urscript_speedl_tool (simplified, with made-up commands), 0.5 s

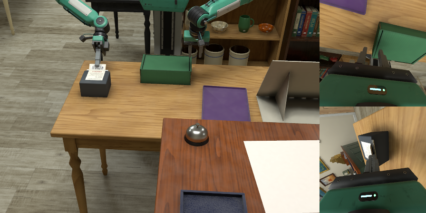R -285 858 1530, -4 56 -82, 3 83 56, 0. L 165 813 1547, 1 97 25, -100 -1 6, 35. Base. Camera 954, 0 58 81, 100 0 0

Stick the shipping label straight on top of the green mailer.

right: speedl(in_tool([-0.080, -0.119, -0.114, 0.00, 0.02, 0.01]), a=5)
right: rq_move(255)
left: speedl(in_tool([-0.001, 0.000, 0.000, 0.00, 0.00, 0.00]), a=5)
left: rq_move(175)
set_base([0.000, 0.000, 0.000])
